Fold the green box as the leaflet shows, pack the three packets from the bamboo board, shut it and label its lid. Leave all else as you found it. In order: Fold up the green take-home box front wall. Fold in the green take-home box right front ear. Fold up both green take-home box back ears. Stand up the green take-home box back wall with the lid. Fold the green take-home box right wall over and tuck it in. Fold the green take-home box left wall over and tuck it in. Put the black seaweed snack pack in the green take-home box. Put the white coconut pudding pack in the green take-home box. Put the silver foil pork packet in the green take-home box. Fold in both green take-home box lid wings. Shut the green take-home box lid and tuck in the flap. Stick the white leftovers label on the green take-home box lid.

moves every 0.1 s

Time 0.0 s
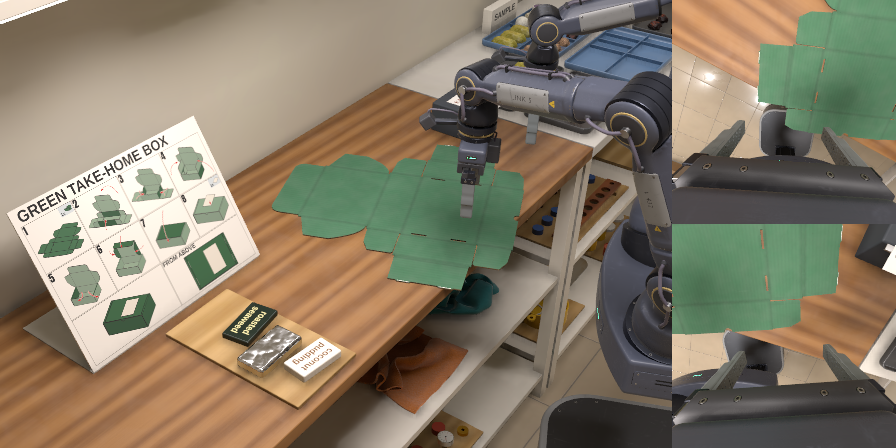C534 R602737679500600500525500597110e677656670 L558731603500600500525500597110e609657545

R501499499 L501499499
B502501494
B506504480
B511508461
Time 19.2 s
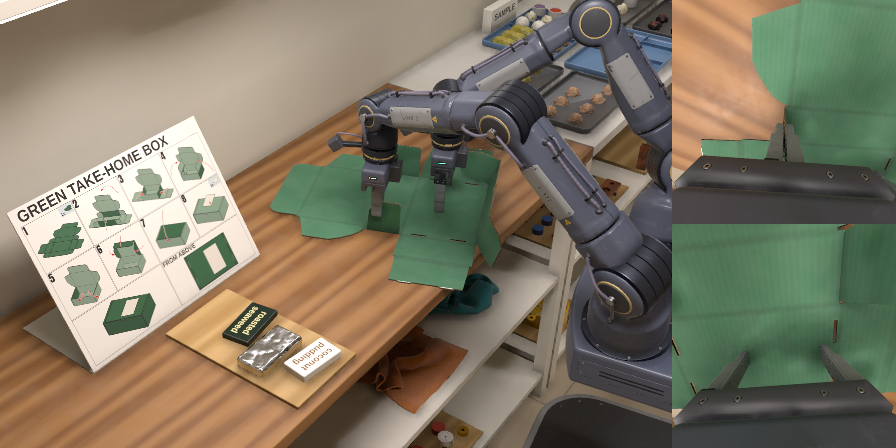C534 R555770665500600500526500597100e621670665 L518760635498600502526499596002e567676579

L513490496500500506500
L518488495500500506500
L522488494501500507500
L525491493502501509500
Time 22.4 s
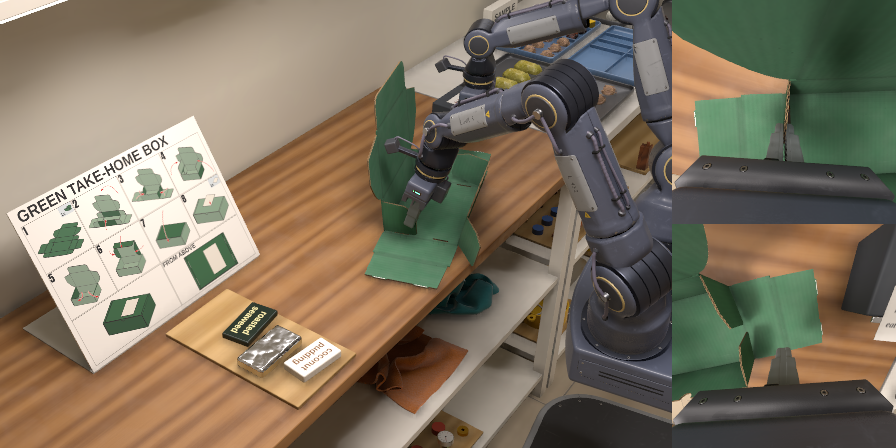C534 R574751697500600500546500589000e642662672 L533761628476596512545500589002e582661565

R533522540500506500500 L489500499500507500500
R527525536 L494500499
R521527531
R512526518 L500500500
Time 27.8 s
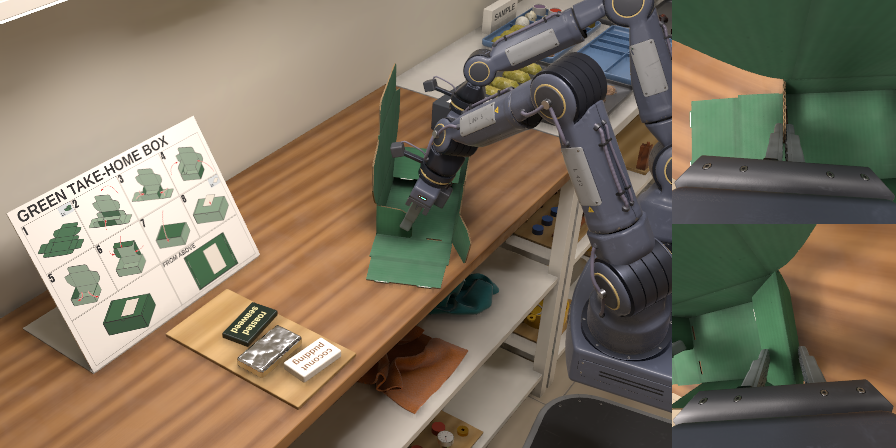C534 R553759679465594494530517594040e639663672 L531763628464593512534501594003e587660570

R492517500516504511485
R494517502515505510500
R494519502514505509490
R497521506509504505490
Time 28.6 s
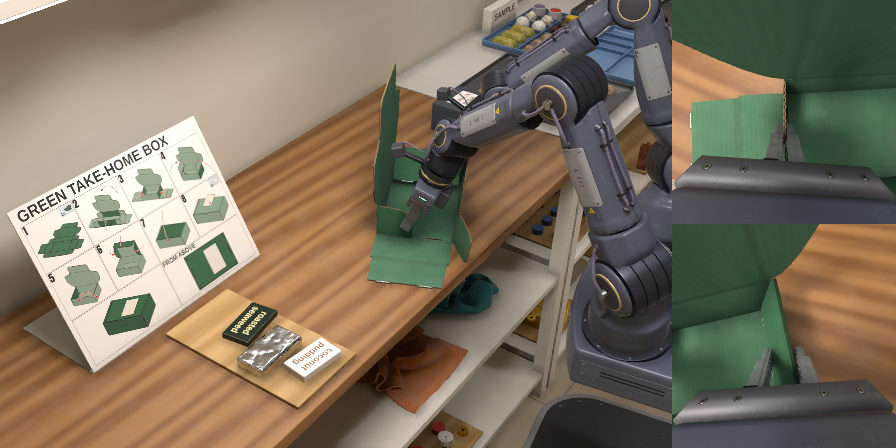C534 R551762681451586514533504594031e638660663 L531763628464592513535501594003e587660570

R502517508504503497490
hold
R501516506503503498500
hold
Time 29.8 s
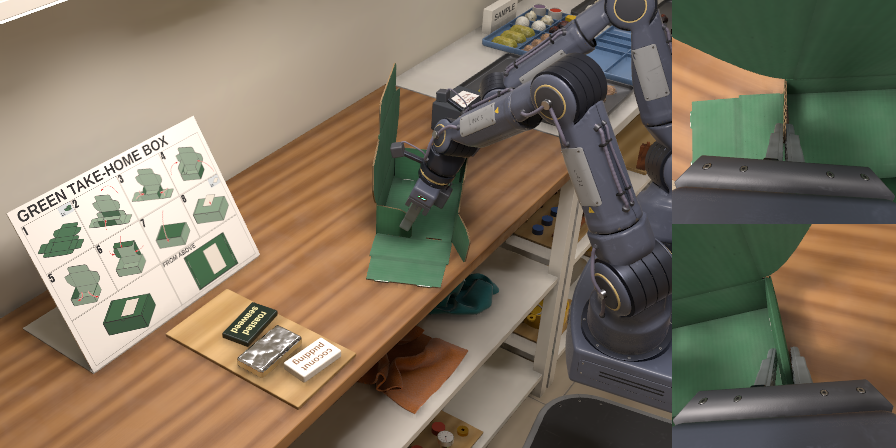C534 R552763683451586516534502594018e637660662 L531763628464592513535501594003e587660570

R501510501502503498490
R501510500502503498491
R501509499502503498492
R501509499502503498493
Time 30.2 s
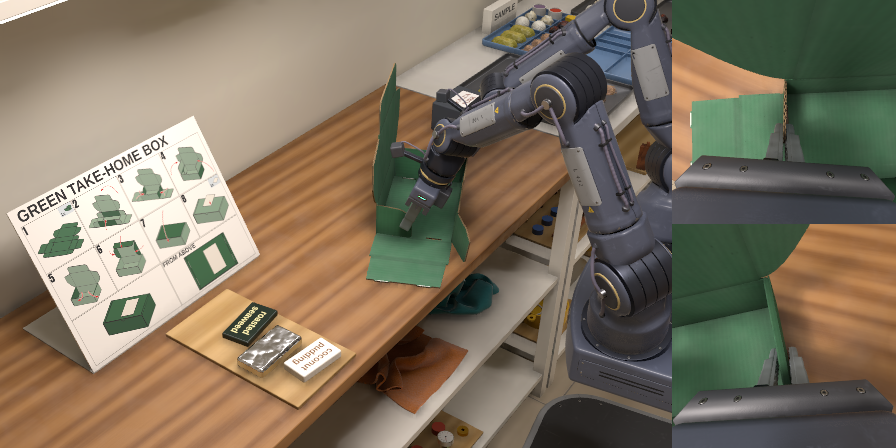C534 R552763683451586516533502594014e637660663 L531763628464592512535501594003e587660570

R501509499502503498493
R501509499502504498493
hold
R501509499502504498500
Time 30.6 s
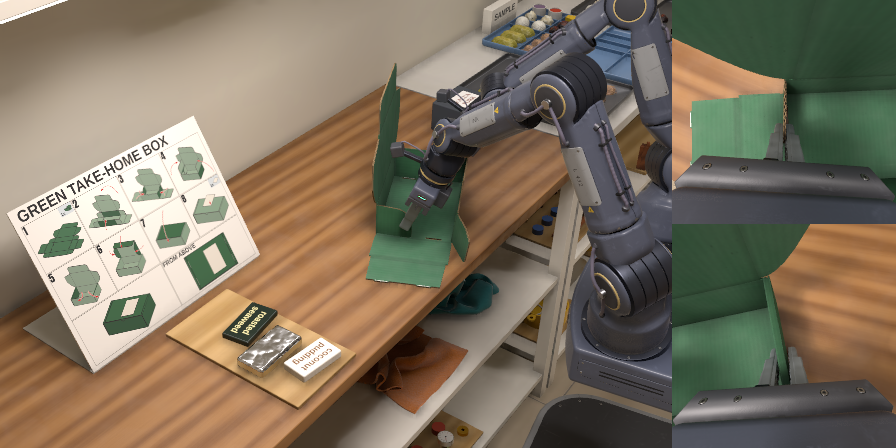C534 R552763684451586515533502594012e637660663 L531763629464592512535501594003e587660570

hold
hold
hold
hold
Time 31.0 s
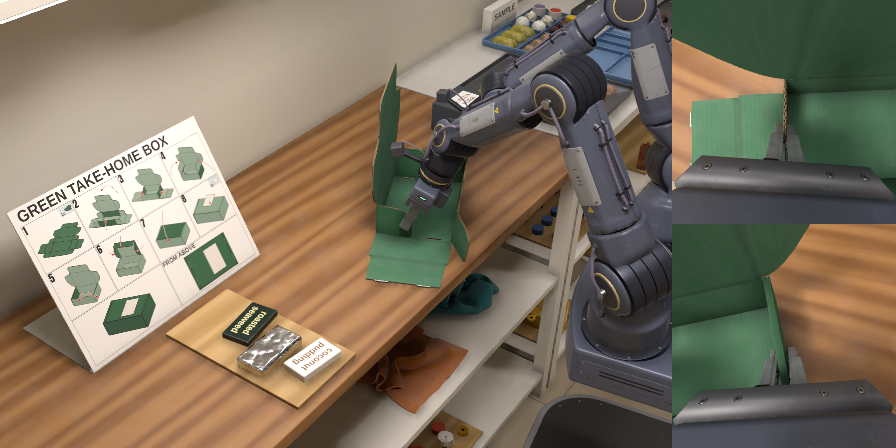C534 R552763684451586515533502594012e637660663 L531763629464592512535501594003e587660570

hold
R501505498502499498512 L504498503501498500500e498501499
R501502497502495498500 L503499502501493500500e500501503
R500500498502493498500 L503499501501491499500
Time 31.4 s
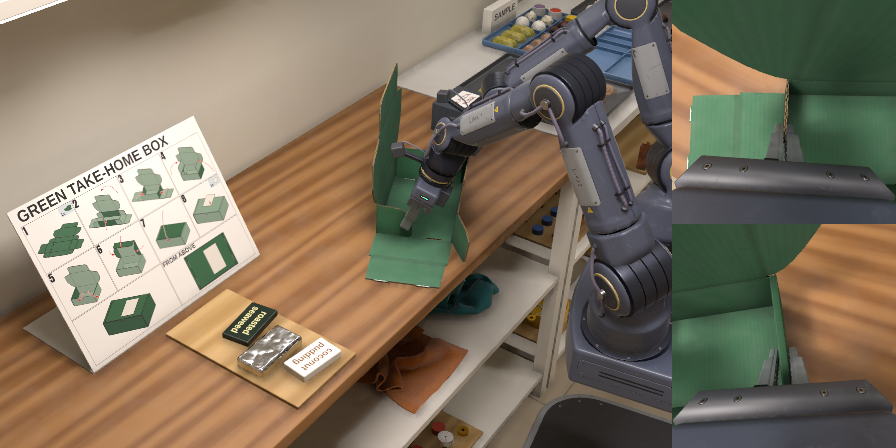C534 R552764682451586512526502596021e639661665 L532763629463592511528500596002e587661571

R500497499502493499500 L501499499500491499500
R501496500502495499500 L499499498500493500500
R501497501
L500500498
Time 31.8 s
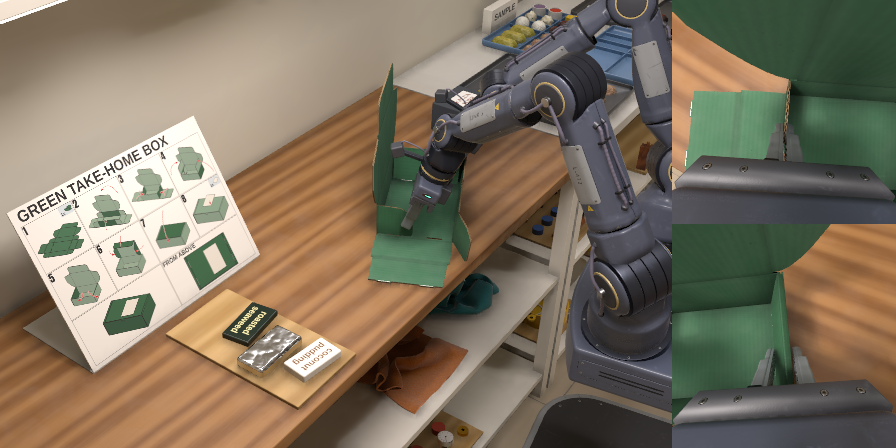C534 R552763682451587510520500598024e639661667 L532763629463593508521500598002e587661572

hold
hold
hold
R499502500500499500500
R496504501500498499500
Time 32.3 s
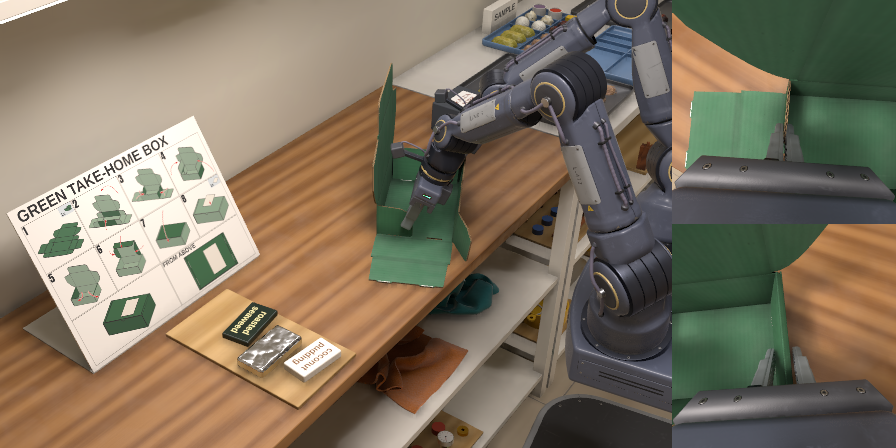C534 R551763682451587510520500598024e639661667 L532763629463593508521500598002e587661572

R494506501500498498500
R493507502500499498476
R495505501500500499500
R497503501500500499500
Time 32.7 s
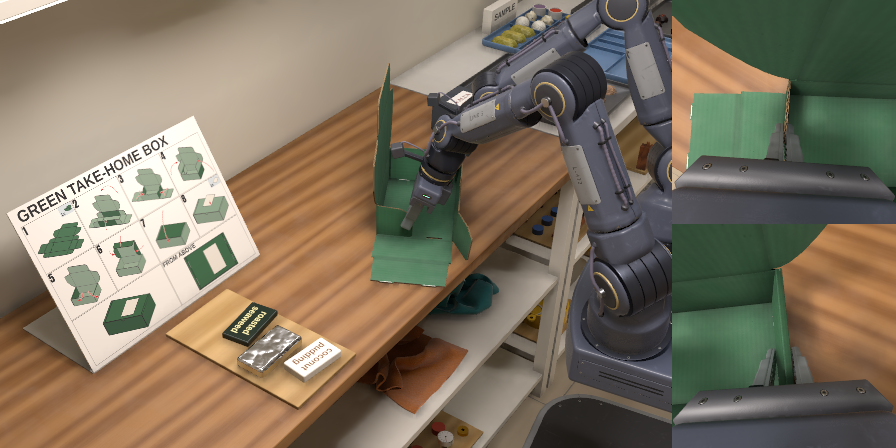C534 R549766683453588509519500598016e636663669 L531763629463593508521500598002e587661572

R499501500
R499501500500501500500
hold
hold
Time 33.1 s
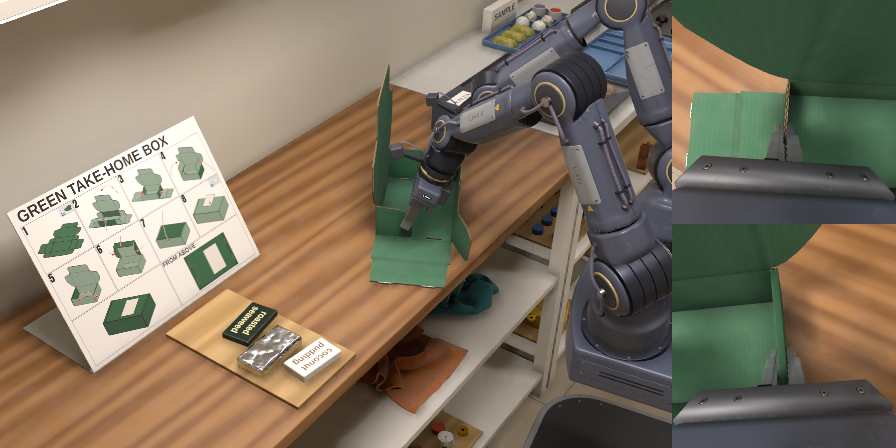C534 R549766684454588508518500598008e636664670 L531763628463593507520500598002e587661572

hold
hold
hold
R504500498500504500507 L501500501500503500507
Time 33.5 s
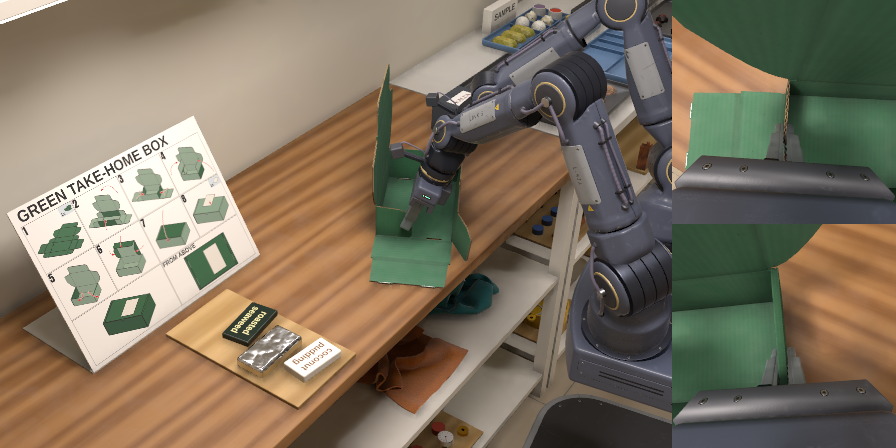C534 R549766684454588508518500598008e636664670 L531763628463593507520500598002e587661572

R510500495500507500500 L501500500500506500500
R517500490500511500500 L501499498500509500500
R523500486500513500500 L500499497501511500500
R527499484501515500500 L499499498501513500500
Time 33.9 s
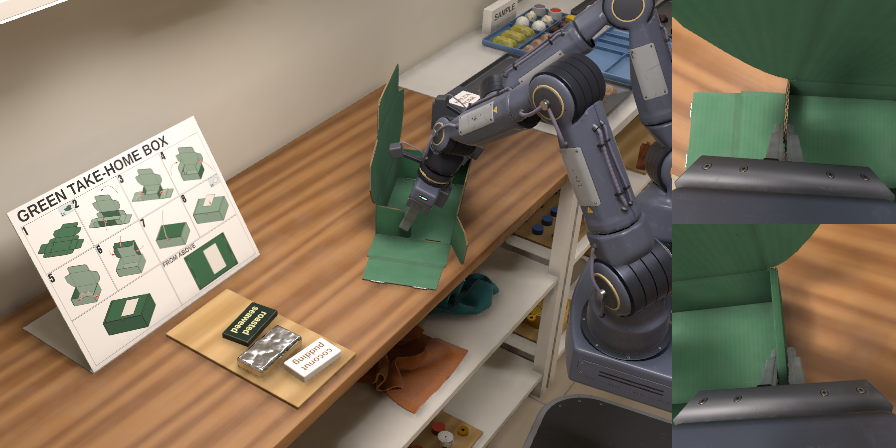C534 R555766681455588513529501596009e637660663 L531763628464593511531500595003e586660569

R527499483501515500500 L499499499500514500500
R523499485500513500500 L499499499500512500500
R517500488500510500500 L500499499500509501500
R510502494
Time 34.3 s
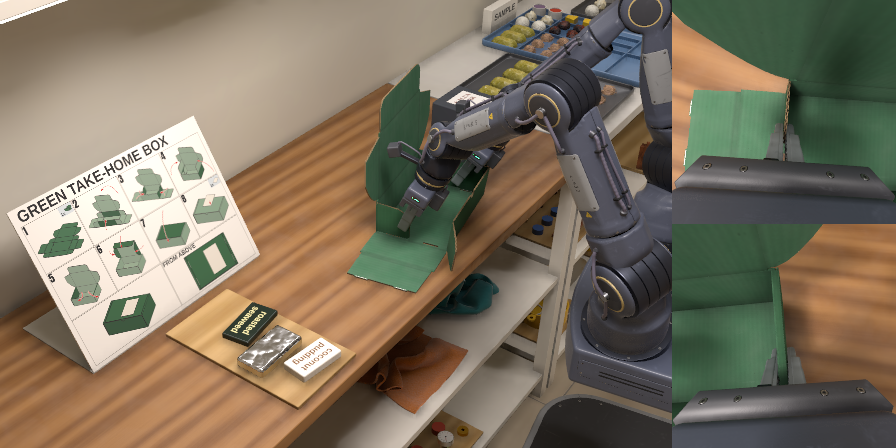C534 R563766675458588521545500589009e640656649 L530763628467593517545500589002e583661565

R503505498500502499500
R499510501
R498514502
R498516502500501500507
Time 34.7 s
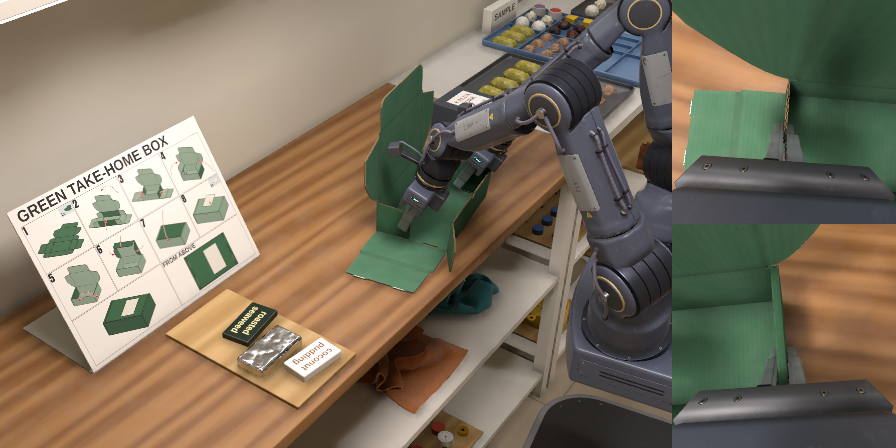C534 R564767674458588522547500588009e638657648 L530763628466593518547500588003e583661565

R499516502
R499516501
R499516501
hold
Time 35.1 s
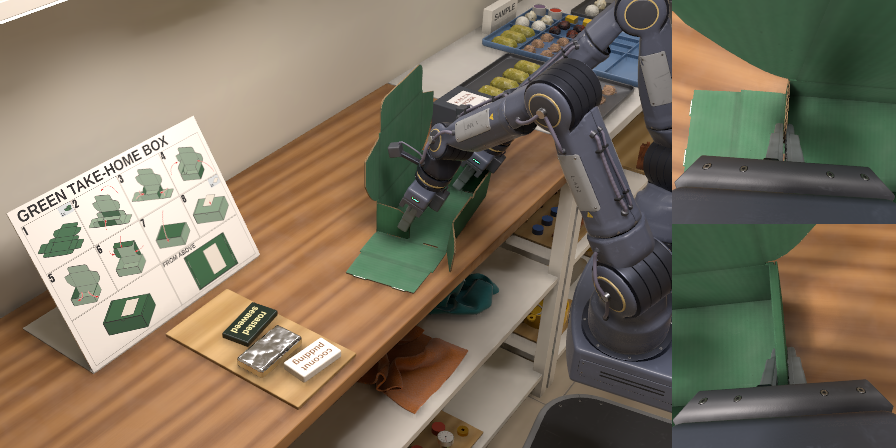C534 R564768674460589522547500588009e637657650 L530763628466593518547500588002e583661565

L500499500500501500500
hold
hold
hold
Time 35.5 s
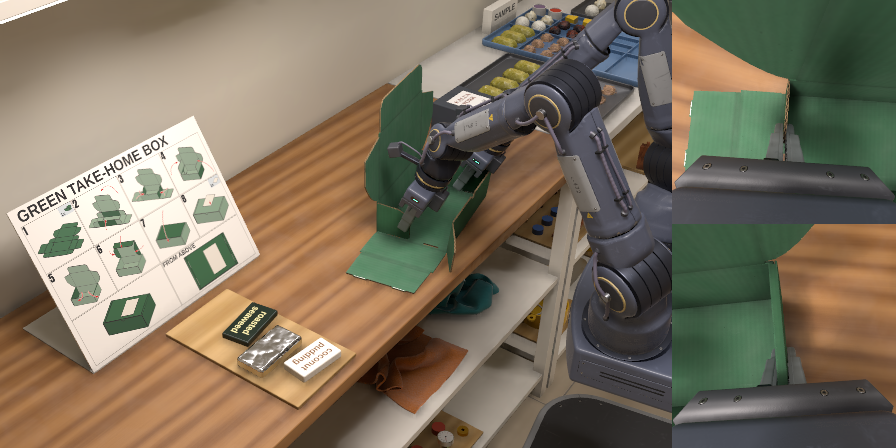C534 R564768674460589521548500588009e637657650 L530763627467593518548500588002e583661565

hold
R498514502
hold
hold
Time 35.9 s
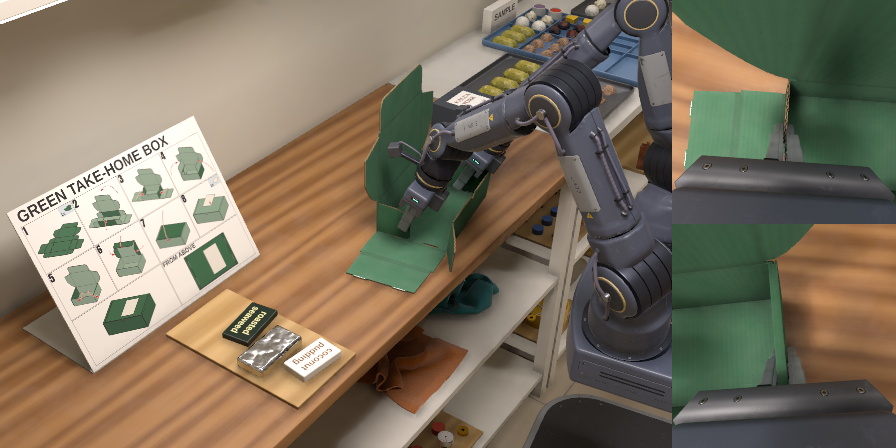C534 R564769674460589521548500588009e637657650 L530763627467593518548500588002e583661565

hold
hold
R498515502
R498517502
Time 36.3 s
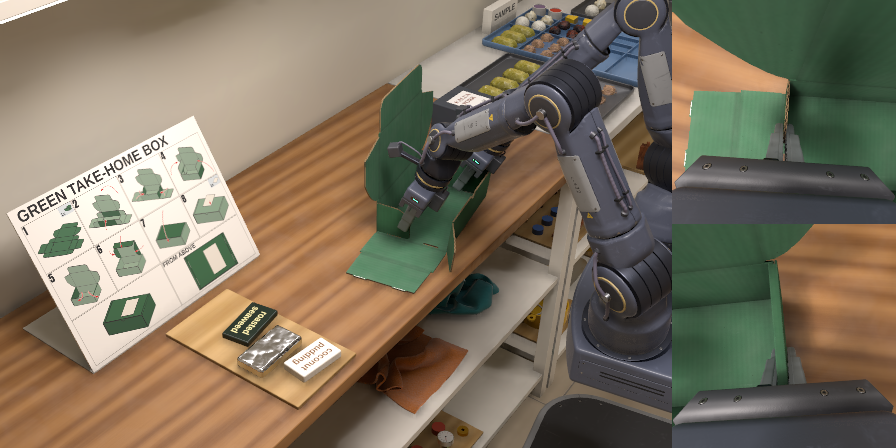C534 R564769674460589521548500588009e637657650 L530763627467593518548500588002e583661565

R498518502
hold
R498518502
hold
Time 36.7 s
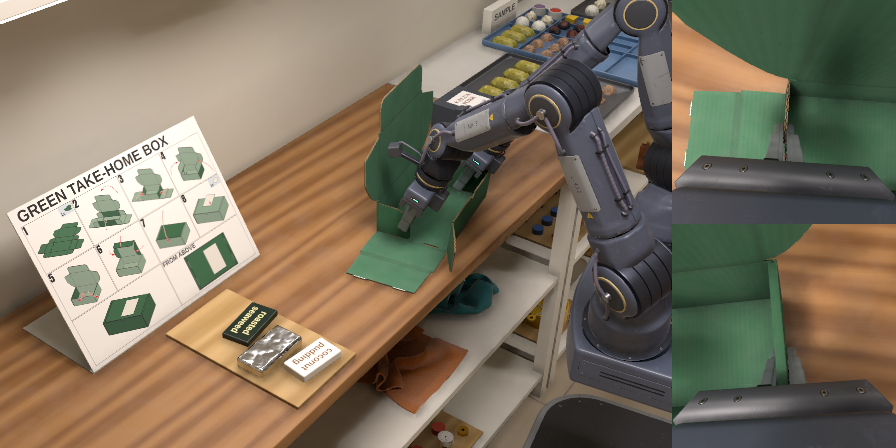C534 R564769674460589521547500588009e637657650 L530763627467593518548500588002e583661565

hold
hold
hold
hold
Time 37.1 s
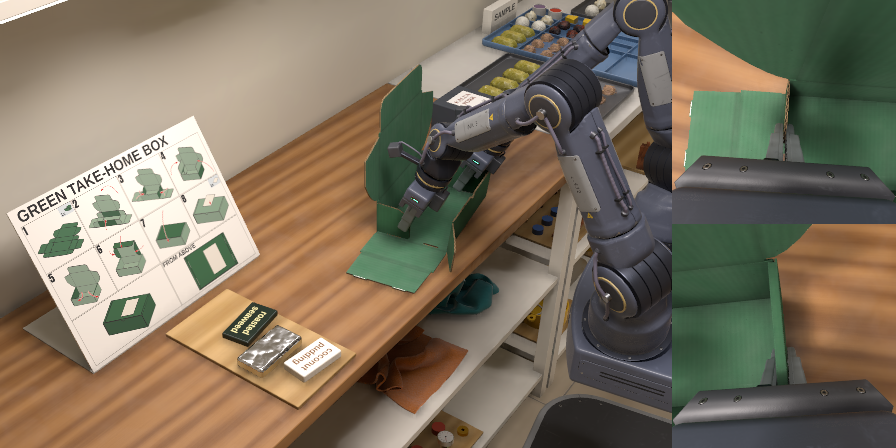C534 R564769674460589521547500588009e637657650 L530763627467593518548500588002e583661565

hold
hold
hold
R499512500502500502500 L500500501501500500513
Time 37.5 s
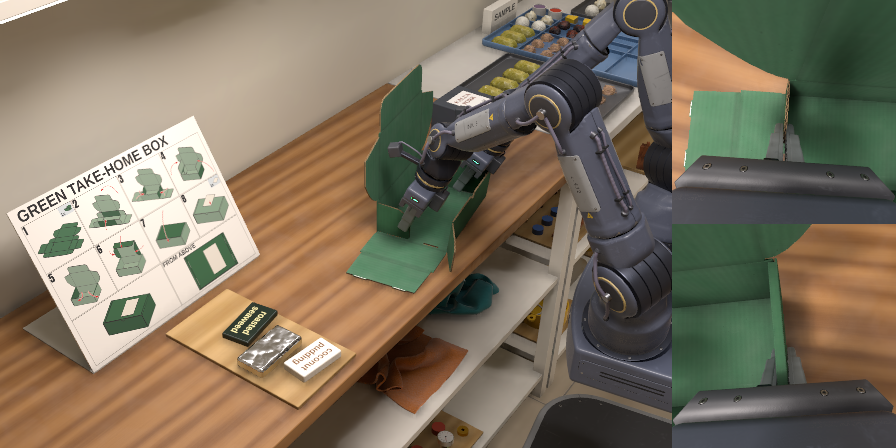C534 R564769674461589521547500588009e637657650 L530763627467593518548500588002e583661565

R500507499501499502500
R500504499
R499500499 L500496500500500500524
R499499499 L500482500
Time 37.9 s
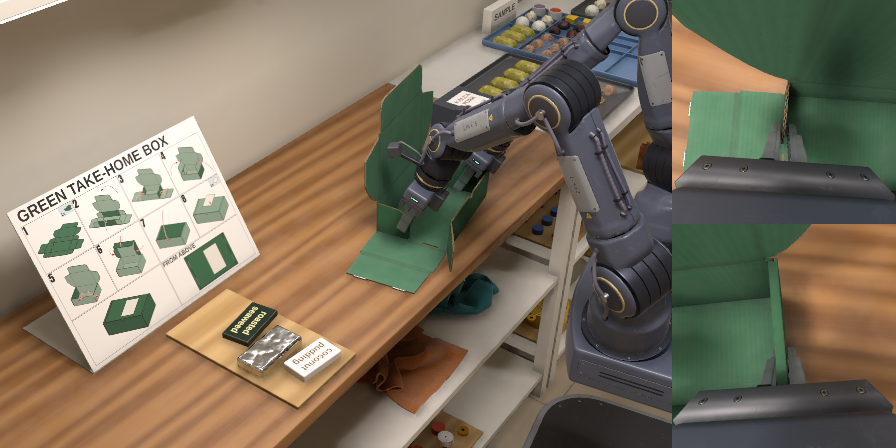C534 R564769674461590521547500588010e638657650 L530763628467593518548500588009e583661564

R499498499501499502500 L502467502499500500540
L509465512497500496532
L515473523495499490540
L520486531494499486538
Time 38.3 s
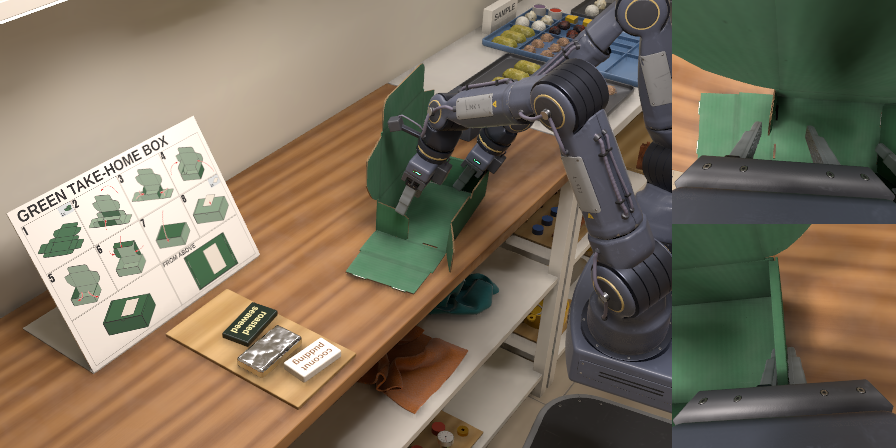C534 R564768674459589521546500589009e638657649 L532751631471594516548500588062e585660563

L522497533493499486531
L518517525495500490500
L510535513497500495500
L503541504
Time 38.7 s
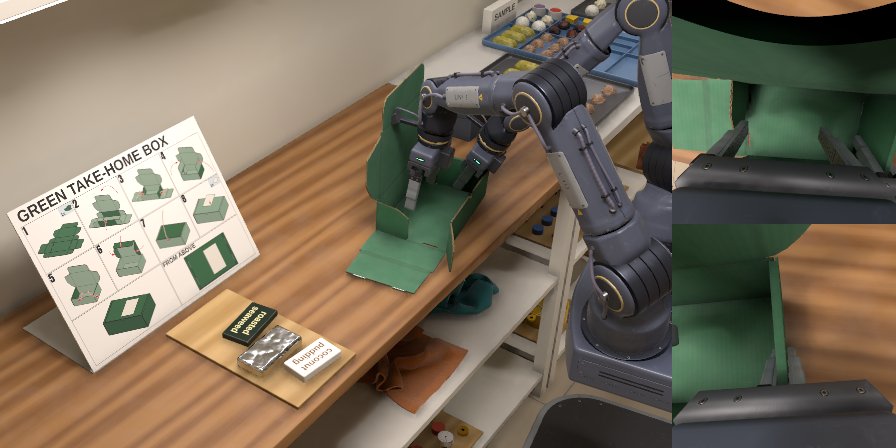C534 R564768674459589521546500589009e638657649 L540753642487599507547500588100e580665575

L501537501
L501530499
L501523499
L500516499
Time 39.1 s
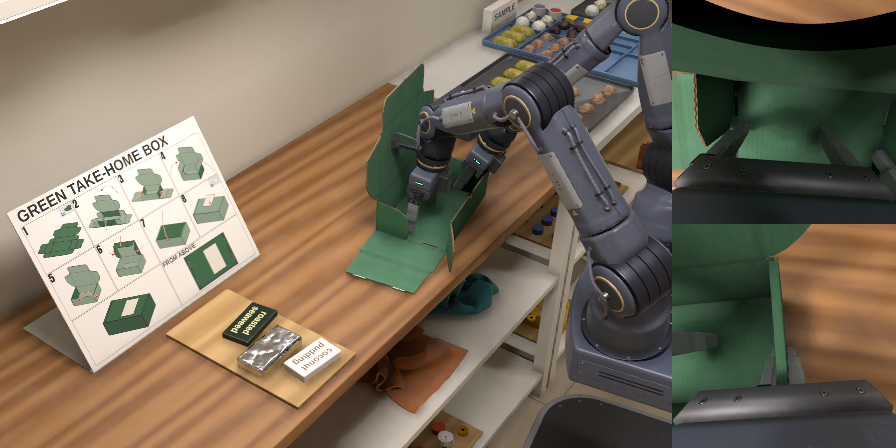C534 R564768674459589521546500589009e638657649 L540769643487599506547500588100e577669580

L500512499
L499509499500499500500
L499511499
hold
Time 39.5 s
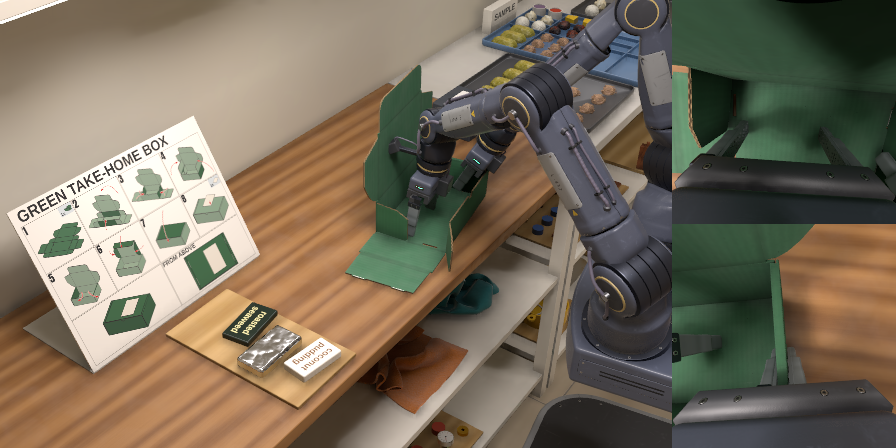C534 R564768674460589521546500589009e637657650 L540770643487599507547500588100e577669580

hold
R500499500501500501511
R500498500
R500497500501500502500
R499497500
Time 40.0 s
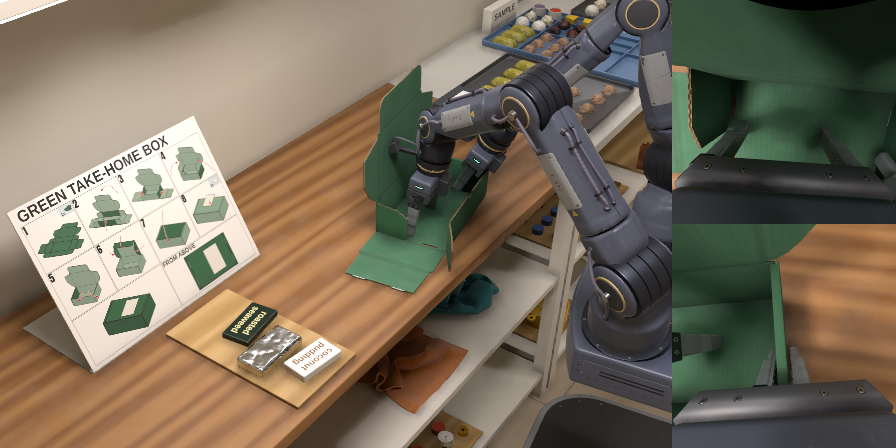C534 R564768674459589521546500589020e638657649 L540770643488599507547500588100e577669580

R496495501501500502500
R492494502502500502500
R487494505502500502500
R483496508501500502500
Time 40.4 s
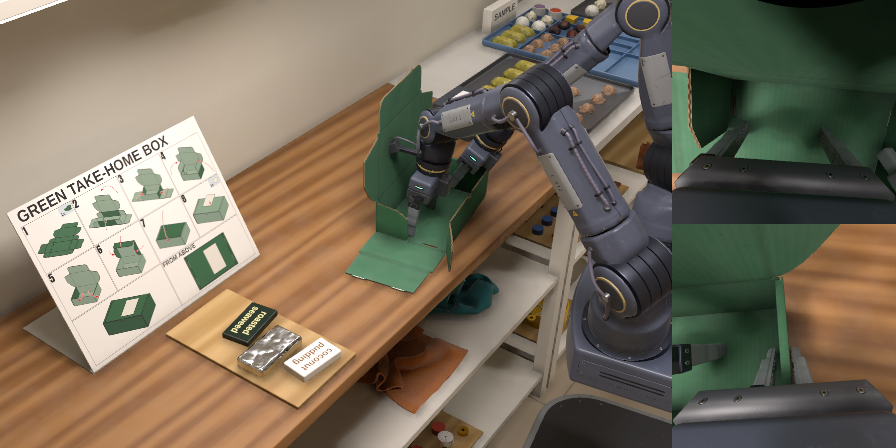C534 R560766675457587523546500589020e637657648 L540770643488599507547500588100e577670580

R483498509
R486499507500500501480
R493500503
R499500502
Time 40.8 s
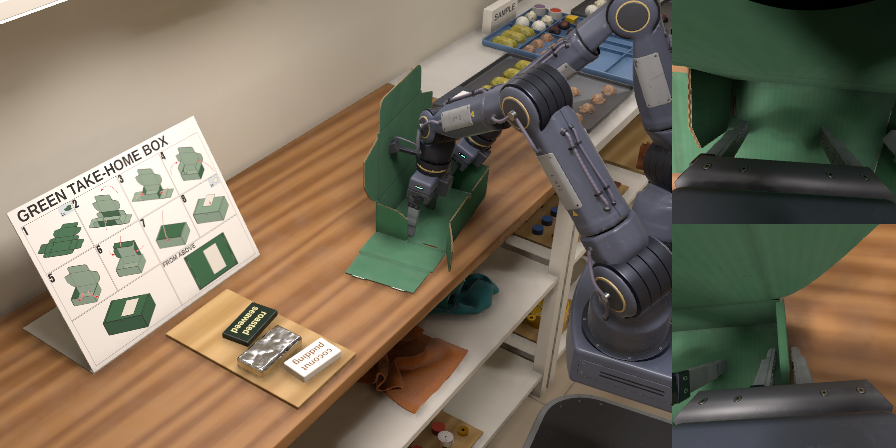C534 R555766678456587523546500589019e634659650 L540770643488599507547500588100e577669580

hold
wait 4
R500502500500500500507 L499505499
R499506501 L500497498500499500497
R499510501 L501481496
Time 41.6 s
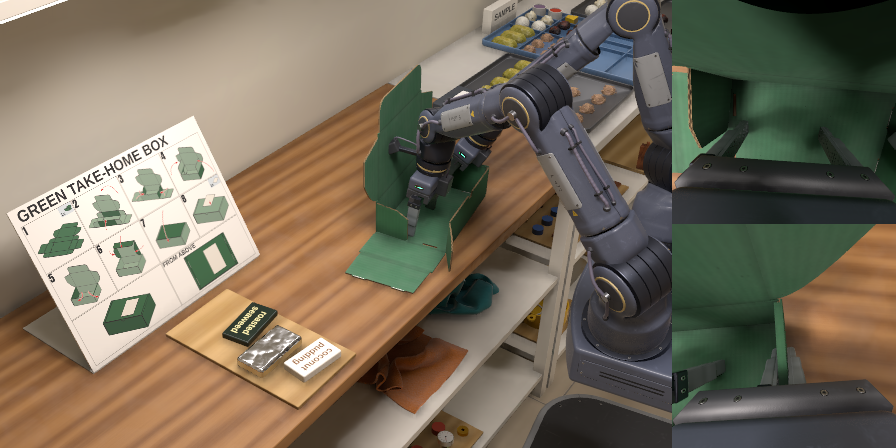C534 R556766678456587523546500589009e634659651 L540770643488599506547500588100e577669580

R499515501 L503464493500500499500
R500519501 L506450490499500498500
R500518501 L509448485498500497497
R500518501 L518463474
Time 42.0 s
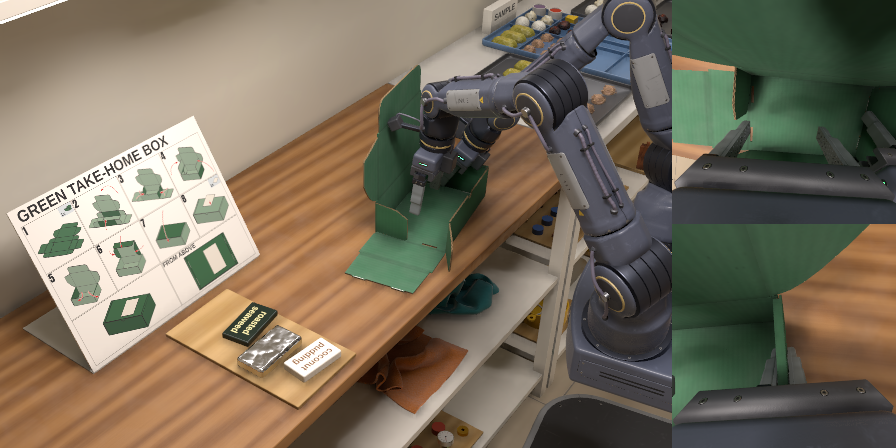C534 R555768678457587523546500589010e632660651 L542752639490599505546500589095e581664572

R500517501 L526481460499500498497
L530495452499500498500
L530501452498500497497
L527514459497500496500
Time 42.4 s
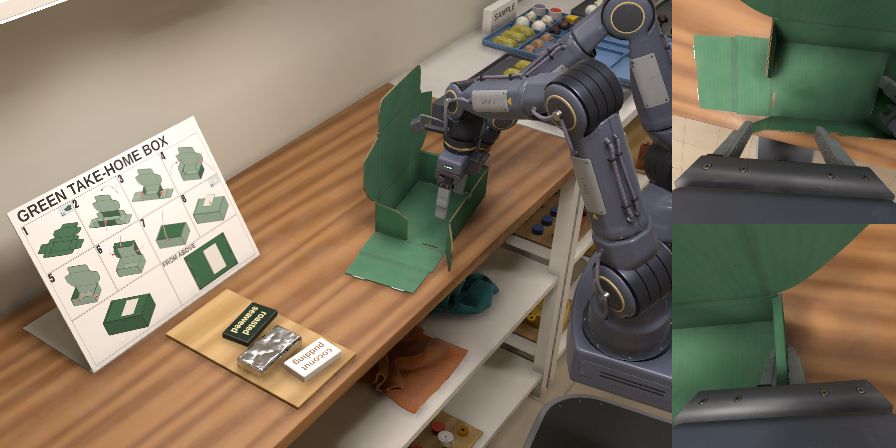C534 R556768678457588522546500589009e632660652 L552747623492600505546500589089e589657555

L522528463497500494497
L510531466497500494500
L497525466498500496497
L479513476
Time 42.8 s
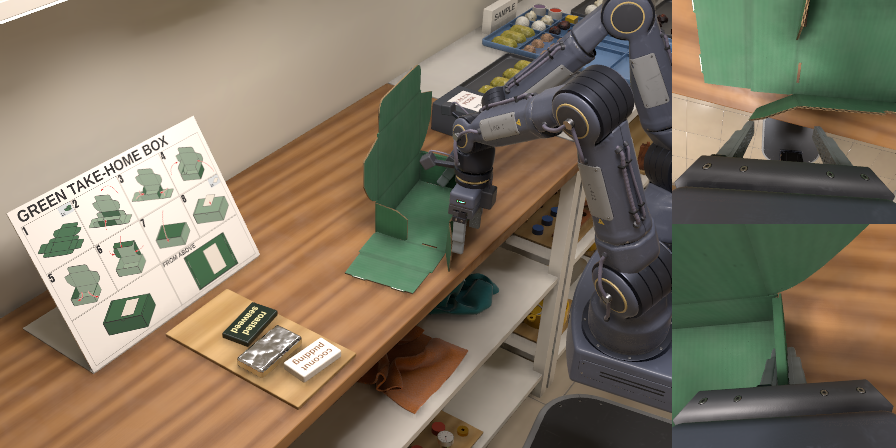C534 R556768678458588522546500589009e632660652 L558758606499600501546500589083e590656549

L465505488499500499497
L459500506
L462500519500500500497
L471500533
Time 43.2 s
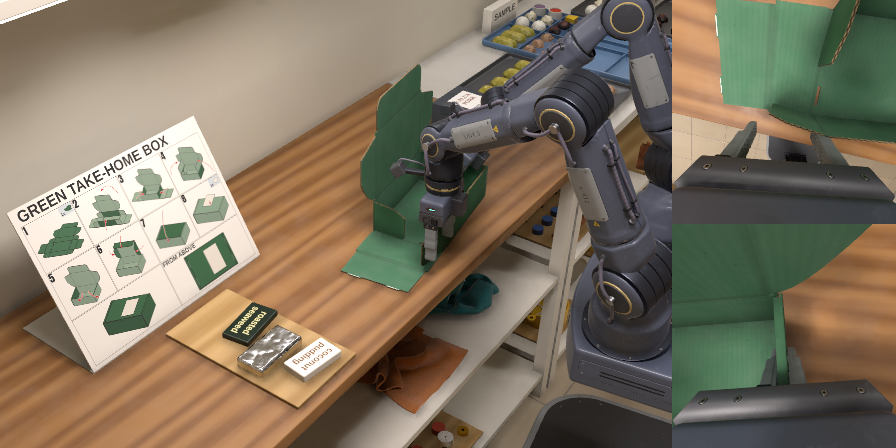C534 R556768678459588523548500588010e631660651 L546759605501600500547500588077e583659553

R498516499502497504507 L482500543501500501497
R497516495501495504507 L498500551501500501497
R495516491499493505507 L514501554502500501497
R494516489499492506507 L525501548
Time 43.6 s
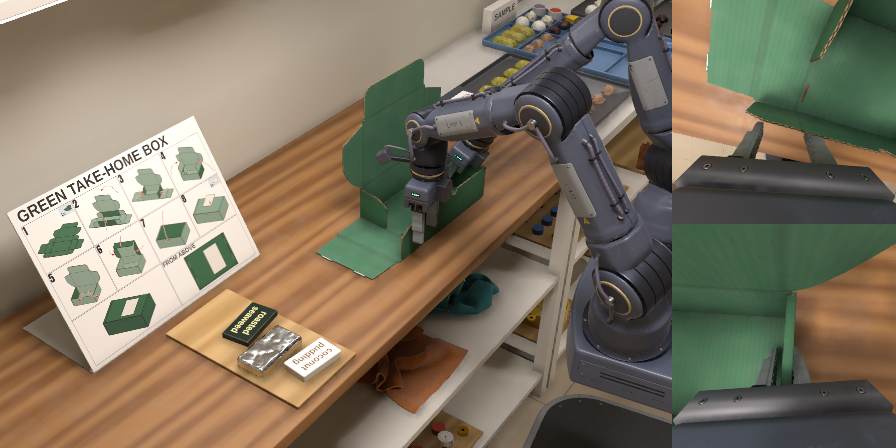C534 R557768681462589526552497585018e630660650 L541759618501600498547501588058e579663563

R494515490500492506507 L527501536502500501497
R495515491500494506507 L526500525
L522500516502499501497
L516500509
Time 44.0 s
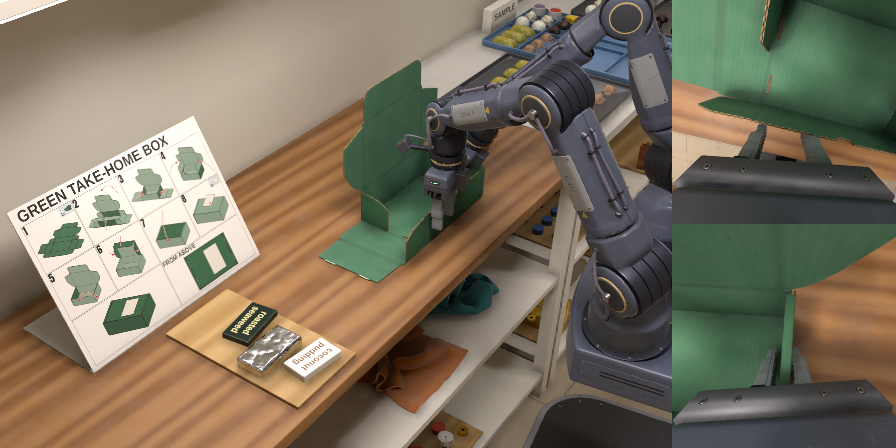C534 R556768680460589523548499588019e632660652 L550759627500600498547501588048e582662568

L508500504502499500497
R499512498502499504507 L490500499
R500508498 L474499493501500500497
R499506498 L464499481
